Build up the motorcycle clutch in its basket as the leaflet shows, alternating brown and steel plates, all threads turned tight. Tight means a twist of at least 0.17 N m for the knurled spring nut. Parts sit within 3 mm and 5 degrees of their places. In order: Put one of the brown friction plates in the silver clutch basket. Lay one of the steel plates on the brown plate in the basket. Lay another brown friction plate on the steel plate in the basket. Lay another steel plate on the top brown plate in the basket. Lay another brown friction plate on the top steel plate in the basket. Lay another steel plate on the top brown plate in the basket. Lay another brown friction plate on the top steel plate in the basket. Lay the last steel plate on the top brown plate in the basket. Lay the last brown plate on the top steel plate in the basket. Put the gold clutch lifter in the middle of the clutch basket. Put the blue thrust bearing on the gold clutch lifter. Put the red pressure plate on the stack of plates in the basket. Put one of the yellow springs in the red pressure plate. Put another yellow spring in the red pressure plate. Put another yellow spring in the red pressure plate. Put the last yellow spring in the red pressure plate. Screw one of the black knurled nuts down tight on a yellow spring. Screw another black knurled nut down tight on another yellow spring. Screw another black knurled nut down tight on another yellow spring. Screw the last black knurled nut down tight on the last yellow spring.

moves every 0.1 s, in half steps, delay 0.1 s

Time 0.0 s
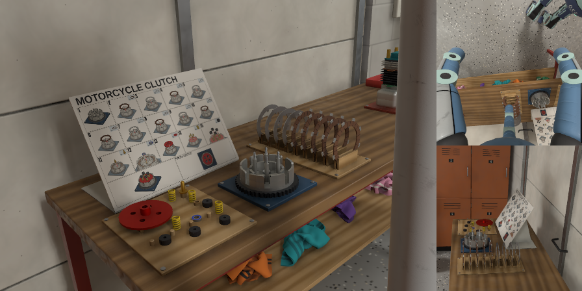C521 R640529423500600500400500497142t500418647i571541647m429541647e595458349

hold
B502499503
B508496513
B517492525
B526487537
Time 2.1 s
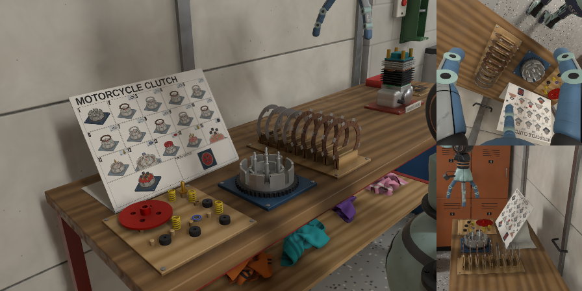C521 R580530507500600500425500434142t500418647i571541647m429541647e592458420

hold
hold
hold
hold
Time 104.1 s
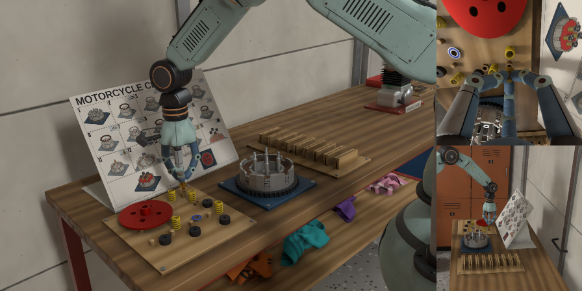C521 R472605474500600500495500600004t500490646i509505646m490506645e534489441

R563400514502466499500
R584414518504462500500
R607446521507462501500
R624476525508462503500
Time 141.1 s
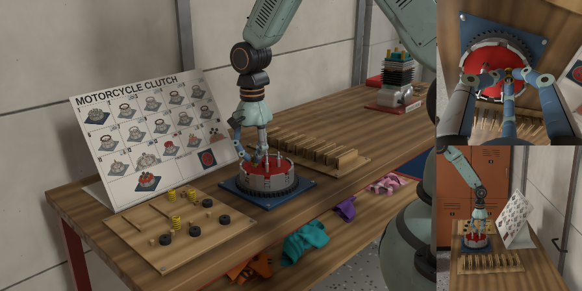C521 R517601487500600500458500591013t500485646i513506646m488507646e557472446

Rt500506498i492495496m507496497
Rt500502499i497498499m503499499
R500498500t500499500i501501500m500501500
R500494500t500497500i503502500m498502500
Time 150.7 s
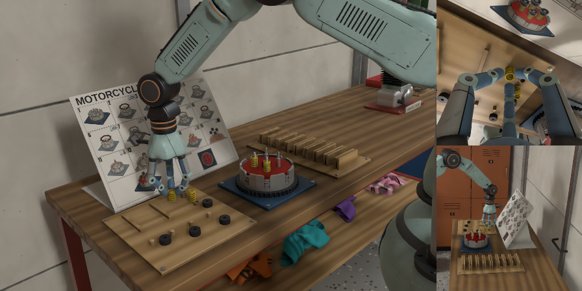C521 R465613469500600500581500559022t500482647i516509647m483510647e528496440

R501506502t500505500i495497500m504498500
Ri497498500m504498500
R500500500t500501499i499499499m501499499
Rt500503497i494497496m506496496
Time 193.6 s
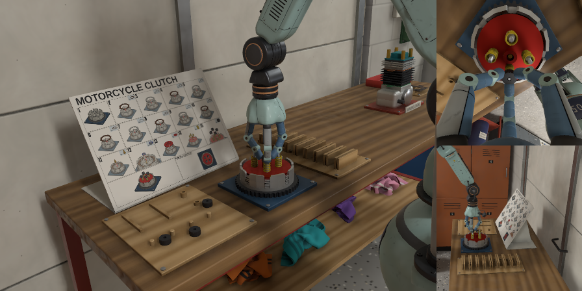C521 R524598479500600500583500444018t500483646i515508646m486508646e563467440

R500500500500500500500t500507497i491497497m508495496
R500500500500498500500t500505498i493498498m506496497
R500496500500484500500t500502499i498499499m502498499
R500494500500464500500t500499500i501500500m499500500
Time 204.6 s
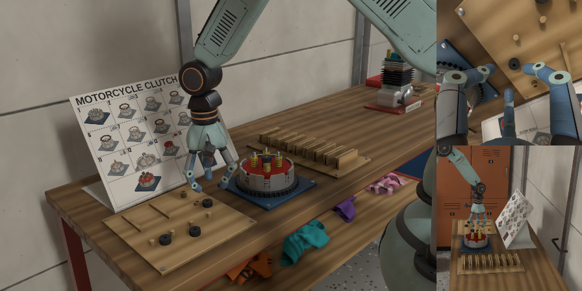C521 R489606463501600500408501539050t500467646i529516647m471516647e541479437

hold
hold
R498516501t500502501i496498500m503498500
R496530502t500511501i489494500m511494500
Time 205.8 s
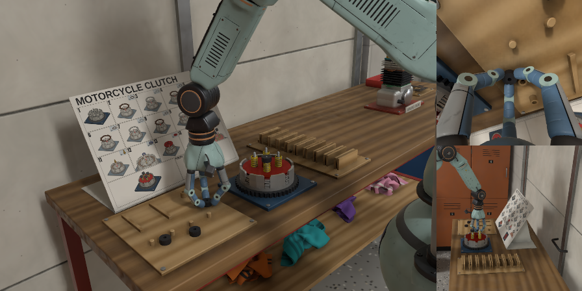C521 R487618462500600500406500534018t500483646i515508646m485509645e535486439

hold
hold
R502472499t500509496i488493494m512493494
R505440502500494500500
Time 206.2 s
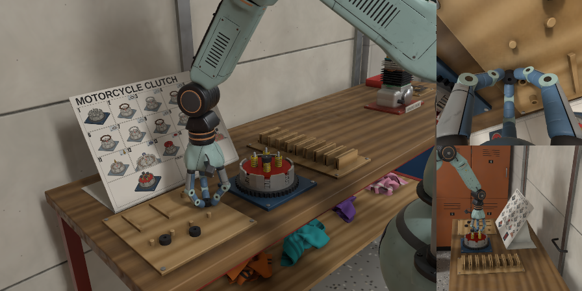C521 R487618462500600500406500534018t500483646i515508646m485509646e535486439

R523414512500478500500i487493494m513493494
R544402522500462500500
R570408535499452498500
R590428546499446498500
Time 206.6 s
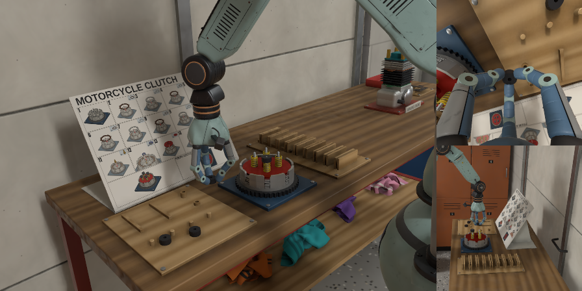C521 R492600464500600500402499518018t500483646i515508646m485508646e546475436

R604460555499446498500
R613486560499448498500
R616496561499450498500
R610500557502452499500
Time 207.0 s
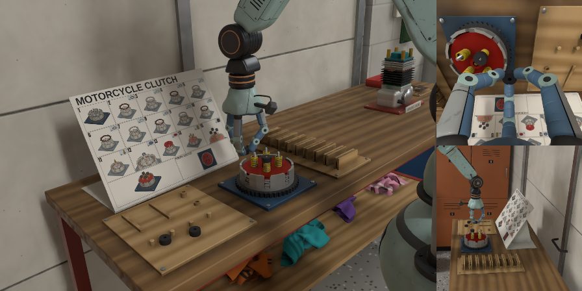C521 R514590476500600500402499478018t500483646i515508646m485508646e561465436

R581512541502464499500
R550522524501478497500
R520518511
hold
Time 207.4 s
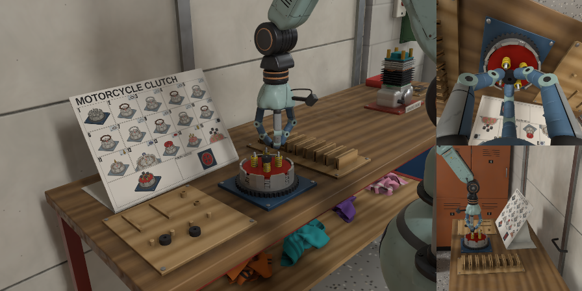C521 R532592485499600500412499453018t500483646i515508646m485508646e568464440

hold
R500500500
R500502500500500500500
R501506502500496500500
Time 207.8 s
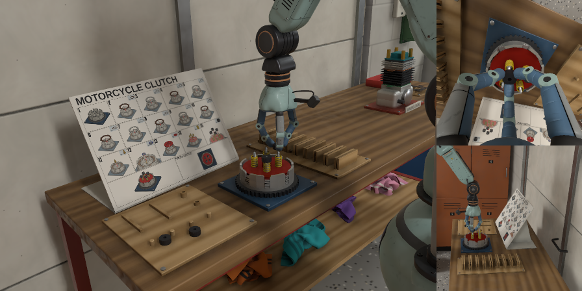C521 R532593486500600500412500452018t500483646i515508646m485508646e568464440

R501508502500492500500
R501510502500484500500
R502510499500464500500
R500510500500440500500
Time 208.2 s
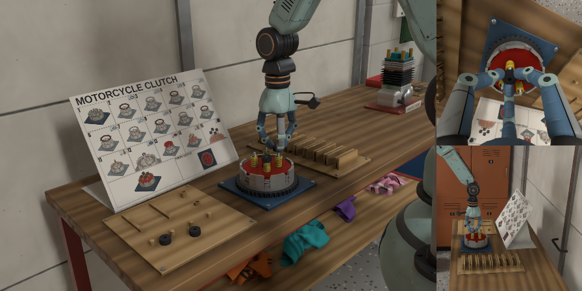C521 R533595486500600500416500446018t500483646i515508646m485508646e568465441

R500506500500416500500
R500502500500400500500
R499502498500392500500
R497502499500392500500
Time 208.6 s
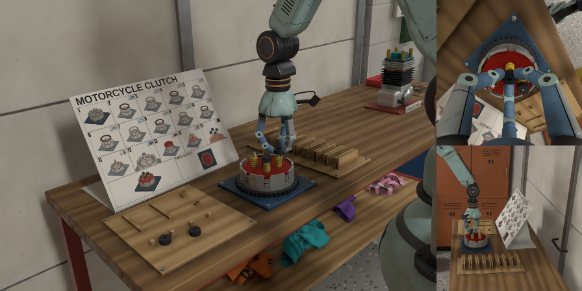C521 R533596486500600500460500408018t500483646i515508646m485508646e567466442

R498504501500400500500
R500506500500412500500
R500508500500436500500
R500506500500462500500
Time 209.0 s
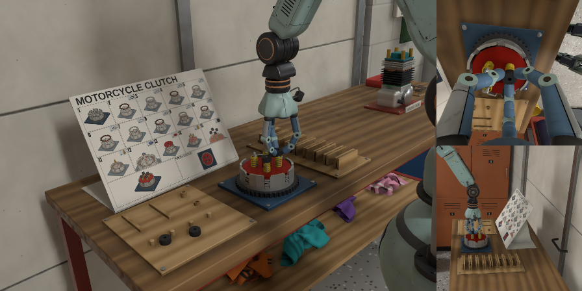C521 R533597486500600500533500406018t500483646i515508646m485508646e567466443

R499504498500484500500
hold
R500504500
Ri487491492m513496493
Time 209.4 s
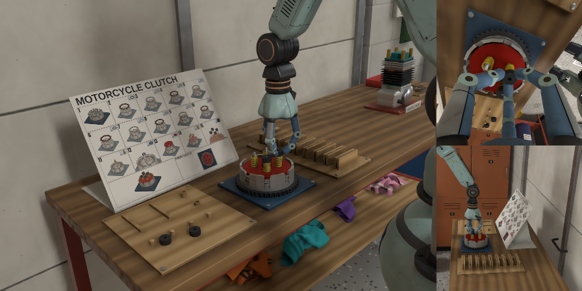C521 R533597486500600500549500413018t500483646i514509646m485507646e566466443

R500504500500514500500
R500504500500556500500
R500504500500596500500
R499504498498614501500
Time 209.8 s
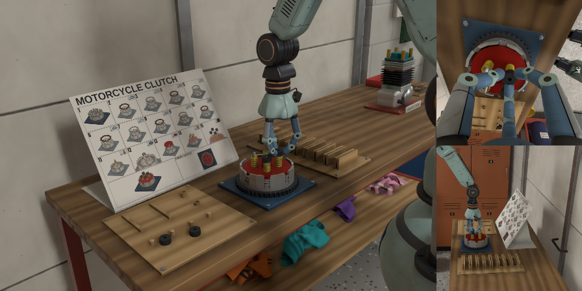C521 R532597486500600500524501403018t500483646i515508646m486508645e567466443

R499504498498616501500
R500504500500616500500
R499504498500616500500
R499504498500614500500i485494493m511494495
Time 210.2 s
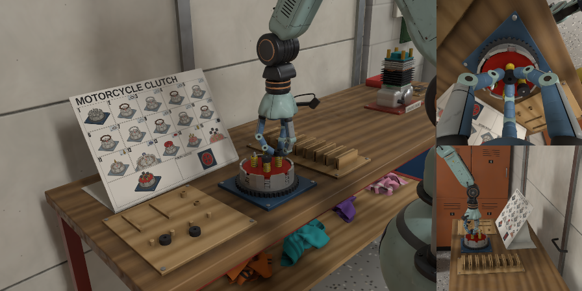C521 R533597486500600500443500418018t500483646i516507646m486509645e566466443

R500504500500614500500
R499504498498614501500
R499504498498614501500
R498504501500616500500
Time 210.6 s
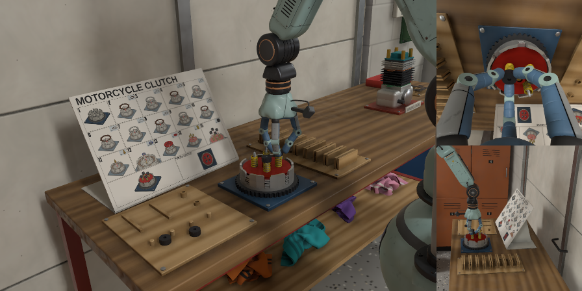C521 R533598486500600500401500489018t500483646i515507646m486508645e567466443

R497504499500614500500
R497504499500616500500
R498504501500616500500i486496493m512494494
R498504501500614500500
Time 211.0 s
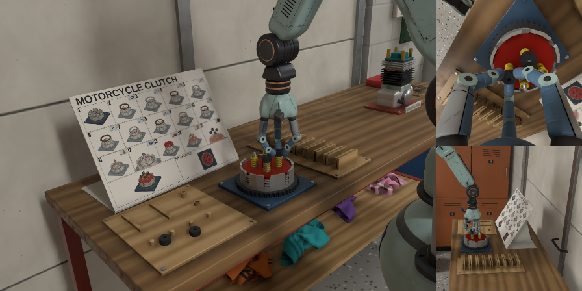C521 R533598486500600500426500568018t500483646i515507646m485508645e566466443

R498504501500616500500
R498504501500616500500
R498504501501616502500
R498504501501614502500
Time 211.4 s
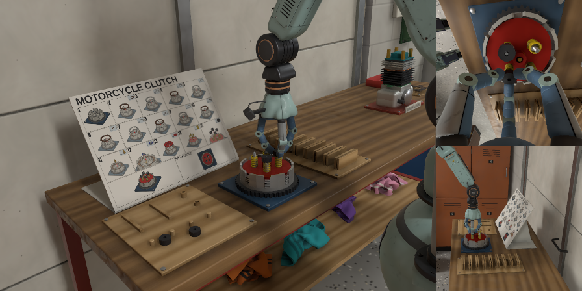C521 R533598486500600500492500600018t500483646i515508645m485508645e566466443

R498504501500616500500
R498504501500616500500
R498504501500616500500
R500504500500614500500
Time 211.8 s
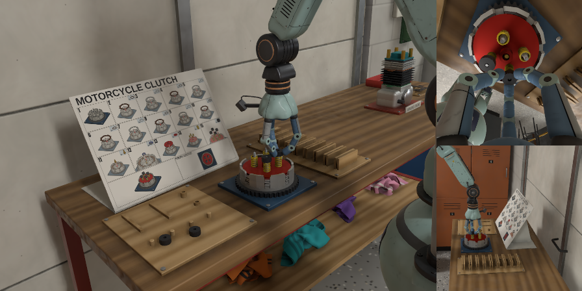C521 R532598485500600500577500564018t500483646i515508645m485508645e566466443

R501504502500614500500
R500504500500614500500
R500504500500614500500
R500504500500616500500
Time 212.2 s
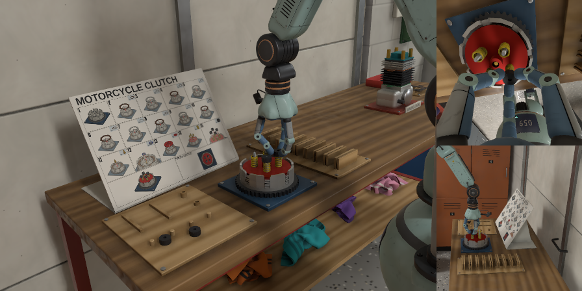C521 R532598486500600500600500495018t500483646i515509645m485508645e566466443

R500504500500602500500
R500504500500560500500
hold
hold
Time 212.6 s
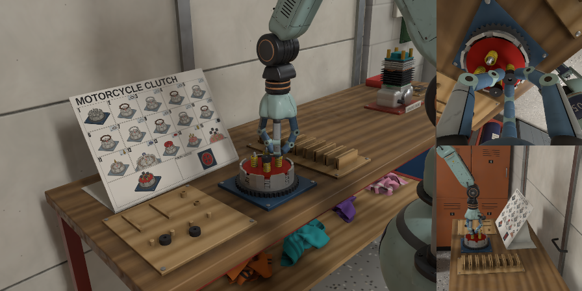C521 R532598486499600500576500434018t500484645i515509646m485509645e566466443

R500500500499486498500t500508497i488494495m511493495
R500498500499466498500t500504499i494497498m505497498
R500496500500430500500t500499500i501500500m500501500
R500494500500400500500t500498500i502500500m500502500
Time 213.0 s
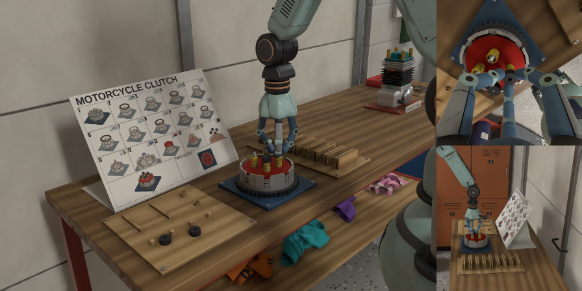C521 R532597486500600500586500449019t500483646i515510646m484508646e566466443

R500496500500386500500
R501498502500382500500m501501499
R501498502500384500500
R500498500500384500500i499499499
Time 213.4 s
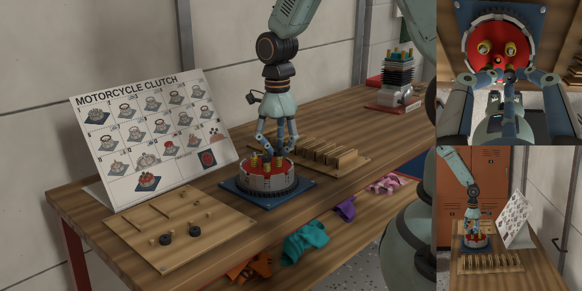C521 R532597486500600500598500522022t500481646i517510646m483509646e567466443

R500500500498382501500m502500499
R500500500498382501500
R500500500500382500500m501500500
R500500500500384500500
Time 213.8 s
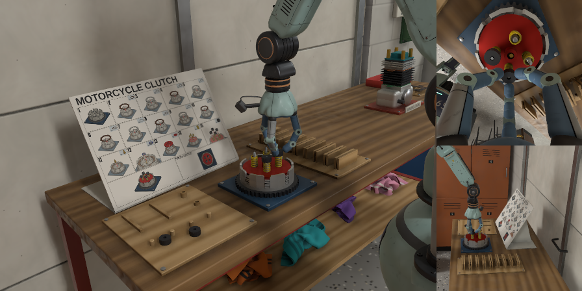C521 R532596486500600500534500594022t500481646i516509645m483509645e567466442

R500500500500382500500
R500500500500382500500
R500500500500382500500
R498500501500382500500t500501499
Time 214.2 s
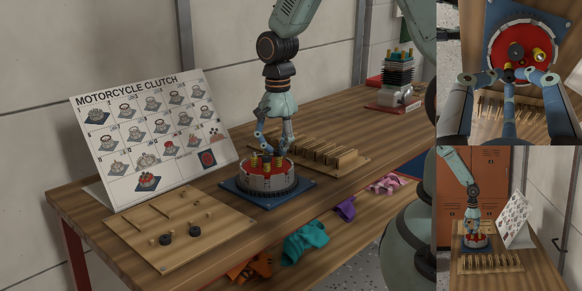C521 R532596486500600500459500591022t500481646i516509645m484510646e567466442

R500500500500382500500
R500500500500382500500
R501500502500382500500
R500500500499382498500t500501500
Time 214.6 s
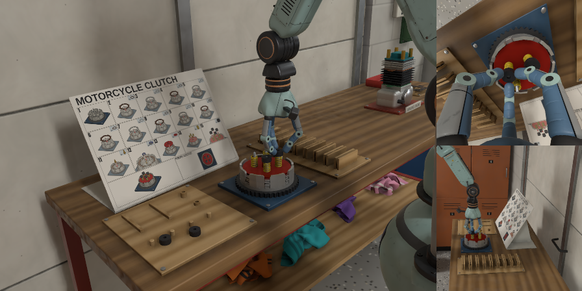C521 R532596486500600500401500514021t500481645i516509645m484510646e567466442

R500500500500382500500
R498500501500384500500
R500500500500382500500t500501500
R500500500500382500500
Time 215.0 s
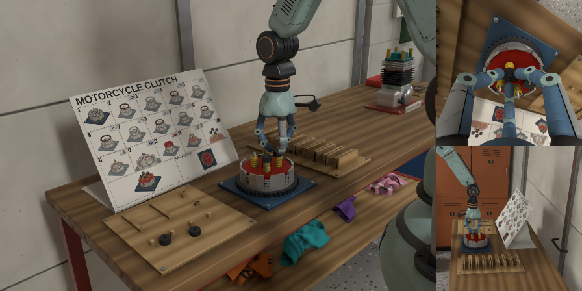C521 R532596486500600500426500432021t500482645i516510645m484510646e567466442

R500502500500382500500
R500506500500382500500
R500508500500382500500
R500506500500390500500i500499500
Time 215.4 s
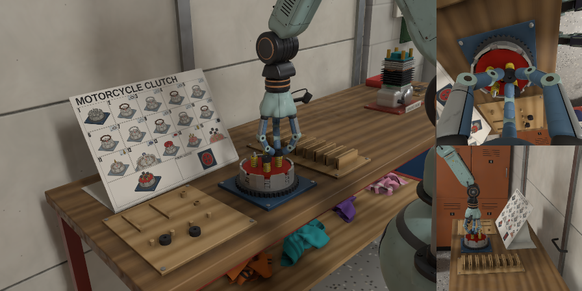C521 R532597486500600500507500400021t500482646i517510645m484510646e567466443

R500504500500432500500
R500502500500476500500
Ri499499500
hold
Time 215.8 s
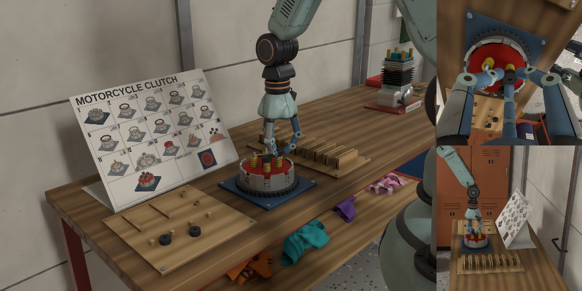C521 R532597486500600500547500412022t500482646i517510646m483509646e566466443

Rt500503501i502500501m498501501
Ri502501501
Rt500499500i501500500m500500501
Rt500502498i494497498m505497498
Rt500506496i489494495m511494495
Rt500508496i489494494m511494494
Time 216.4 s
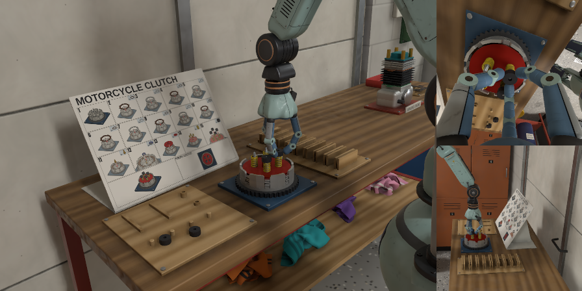C521 R532598486500600500546500411020t500483646i517509646m484509646e566466443

R500500500500502500500t500507497i490495495m510495495
R500498500500514500500
R500498500500532500500i491495496
R500500500500566500500
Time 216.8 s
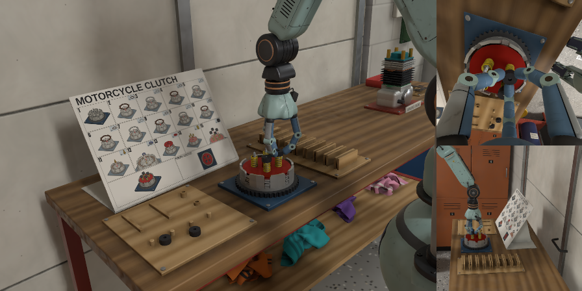C521 R532598486500600500543500409018t500484645i516509645m485509645e566466443

R500498500500600500500
R502498499500616500500t500507497i489495495
R502500499500618500500t500508496i488494494m510494495
R500498500500618500500
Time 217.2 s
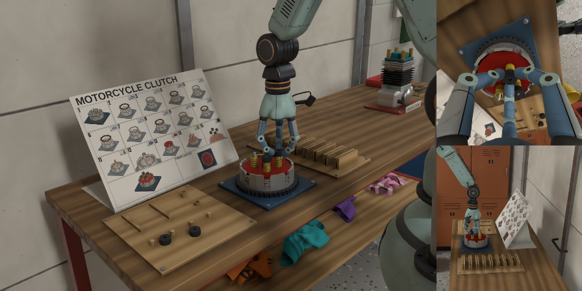C521 R532598486500600500478500403018t500484645i516508646m485509645e566466443

R499498498500618500500i488495494
R499498498500620500500m509494495
R499498498500620500500
R500498500500616500500
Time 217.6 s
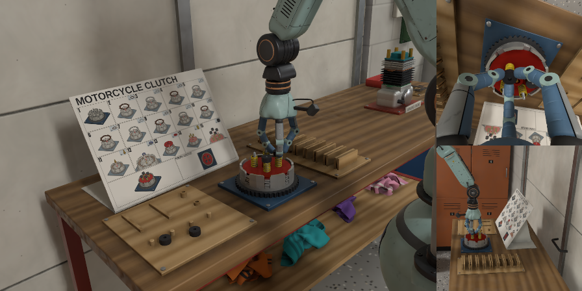C521 R533598486500600500405500468018t500483645i516508645m485508645e566466443

R498498501500616500500
R497498499500620500500
R497498499500620500500
R498498501500618500500
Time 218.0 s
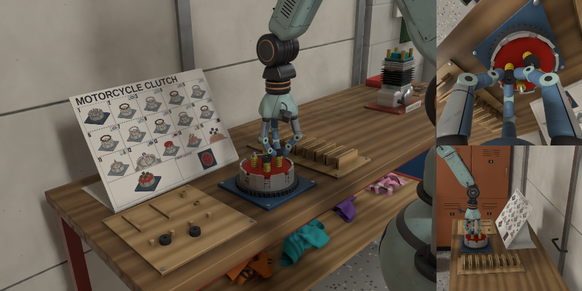C521 R533598486500600500415500553018t500483645i516508645m485508645e566466443

R498498501500618500500
R498498501500620500500
R498498501500616500500
R498498501503616501500
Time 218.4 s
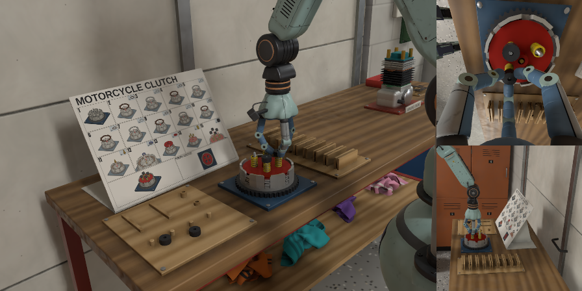C521 R533598486500600499489501599018t500483645i516508645m485508645e566466443

R498498501503618501500
R498498501500620500500
R499498503500620500500
R499498503500618500500
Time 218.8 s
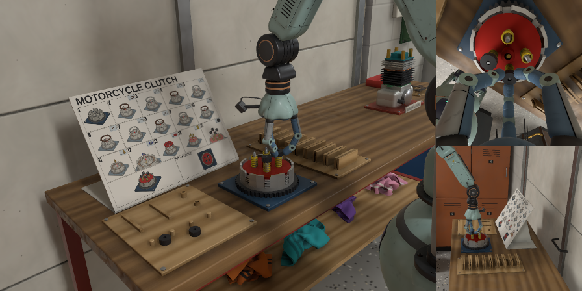C521 R533598485500600500570500571018t500483645i515508645m484508645e566466443

R498498501500618500500
R501498502500618500500
R501498502502620499500
R500498500502620499500
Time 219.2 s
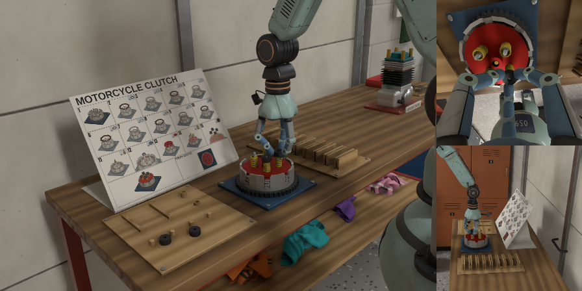C521 R532598486500600499600500490018t500484645i515508645m484508645e566467443

R500498500500610500500i490494495
R500498500500566500500
R500498500500524500500
R500498500500504500500
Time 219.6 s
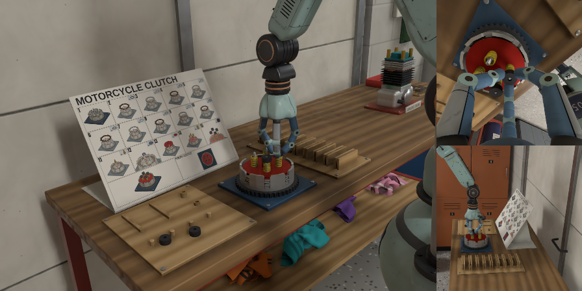C521 R532598486500600500574500433018t500484645i516508645m485508645e566466443

Rt500507497i491495495m507495496
R500496500500498500500t500504498i495497497m504497498
R500494500500484500500t500501499i498499499m501499499
R500492500500464500500t500499500i501500500m499501500
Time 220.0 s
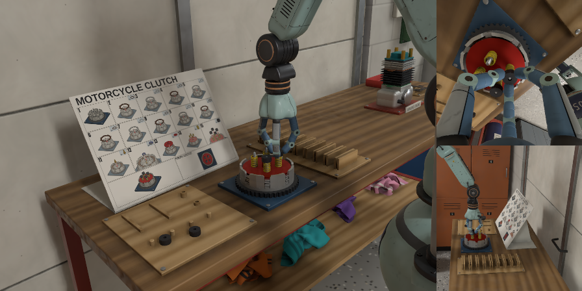C521 R532598486500600500574500433019t500483645i516508646m484508645e566466443

R500490500500430500500
R500492500500398500500
R500496500500384500500
R500500500500382500500t500498500i500501500
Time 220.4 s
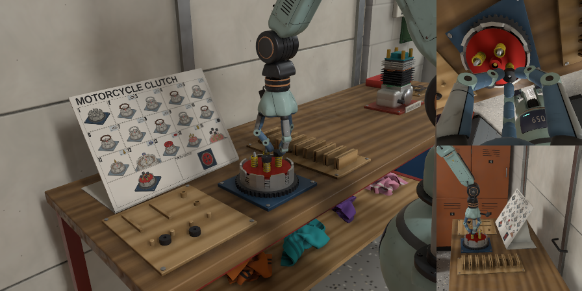C521 R532596486500600500599500487021t500483645i517509646m483509646e567466442

R500500500500382500500t500497501m499501501
R500500500500384500500i501501501
R500500500500380500500i501501501
R500500500500380500500
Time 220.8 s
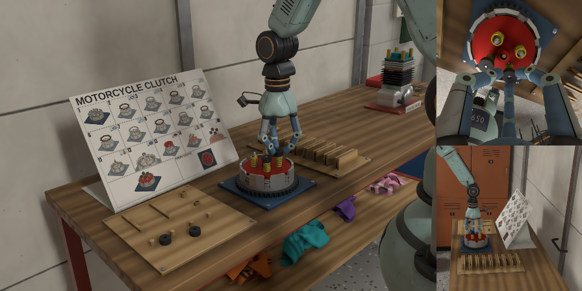C521 R532596486500600500572500569024t500480646i518510646m483510646e567466442

R500500500498382501500
R500500500498382501500
R501500502500382500500t500499500
R501500502500380500500
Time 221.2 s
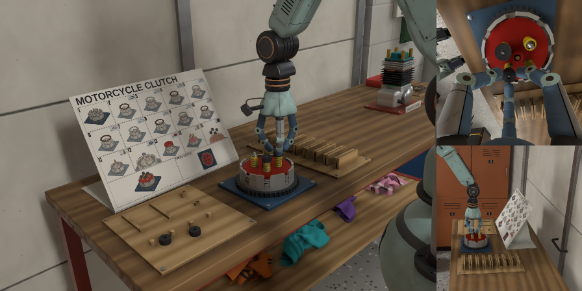C521 R532596486500600500503500600025t500480646i518510647m482510646e567466442

R500500500500382500500m499501500
R500500500500384500500
R500500500500382500500
R500500500500382500500
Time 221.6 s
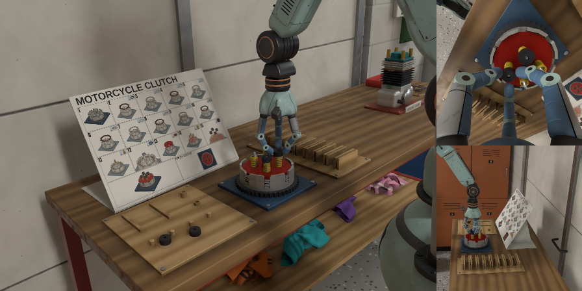C521 R532596486500600500417500556026t500479646i518510647m482511646e567466442

R500500500500382500500
R500500500500382500500
R500500500500382500500
R500500500500382500500
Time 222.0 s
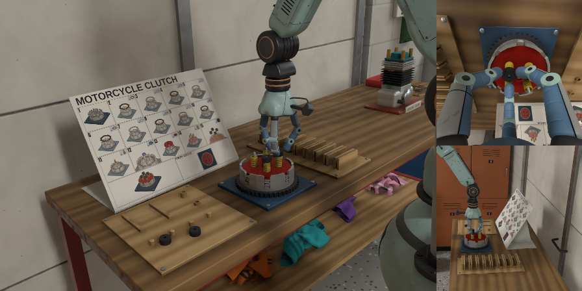C521 R532596486500600500405500469026t500479646i518510647m482511647e567466442

R500500500500384500500
R500500500500380500500
R500502500500382500500
R500506500500382500500
